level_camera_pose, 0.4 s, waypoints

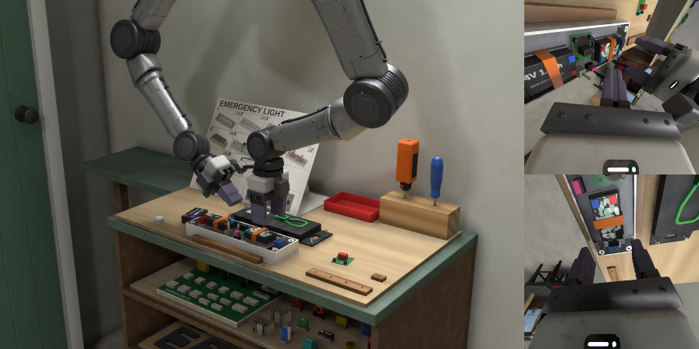R 7 624 1522, 0 100 0, 63 0 78, 59. L -78 612 1591, 61 62 -50, 48 -79 -39, 0. Base. Camera 737, 0 33 95, 100 1 0
R502656630500600500563500578059 L481653648561562450548421461000 B500500500

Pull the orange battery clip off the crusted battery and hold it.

R500660632495600504563500577059 L482655647
